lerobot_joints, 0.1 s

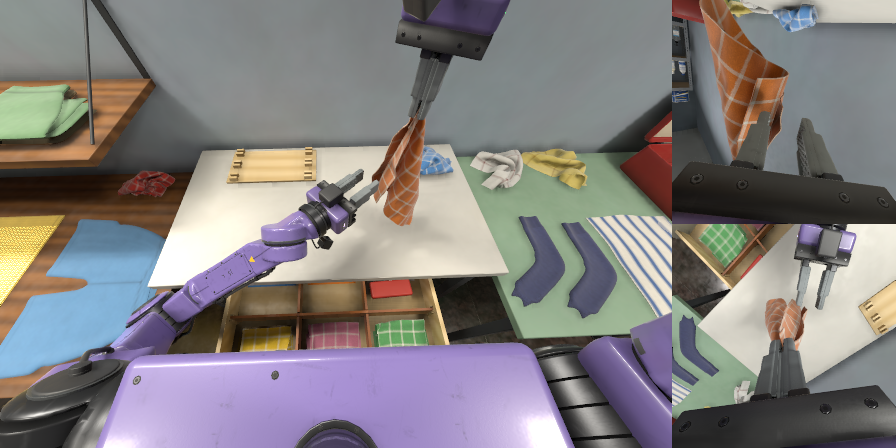R joints 165 22 44 89 12 -116 108, 426 -132 467, 0 0 -100, 49 87 0, 3. L joints 28 29 128 135 -164 -45 48, 443 -74 292, 65 -76 0, 76 65 0, 33. Torso joints 690. Base. Camera 119 -2 650, 53 -2 -85, -3 -100 0
{"right_j1.pos": 164.7, "right_j2.pos": 22.1, "right_j3.pos": 44.4, "right_j4.pos": 89.4, "right_j5.pos": 12.1, "right_j6.pos": -115.6, "right_j7.pos": 108.2, "right_grip.pos": 3, "left_j1.pos": 27.8, "left_j2.pos": 28.9, "left_j3.pos": 128.0, "left_j4.pos": 135.0, "left_j5.pos": -163.8, "left_j6.pos": -45.4, "left_j7.pos": 47.7, "left_grip.pos": 35, "t1.pos": 690.4, "forward.pos": 0.0, "left.pos": 0.0, "turn_left.pos": 0.0}

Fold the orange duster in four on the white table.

{"right_j1.pos": 164.1, "right_j2.pos": 23.0, "right_j3.pos": 46.6, "right_j4.pos": 90.3, "right_j5.pos": 11.5, "right_j6.pos": -116.0, "right_j7.pos": 110.5, "right_grip.pos": 6, "left_j1.pos": 27.8, "left_j2.pos": 28.9, "left_j3.pos": 128.0, "left_j4.pos": 135.0, "left_j5.pos": -163.9, "left_j6.pos": -45.4, "left_j7.pos": 47.7, "left_grip.pos": 35, "t1.pos": 690.4, "forward.pos": 0.0, "left.pos": 0.0, "turn_left.pos": 0.0}
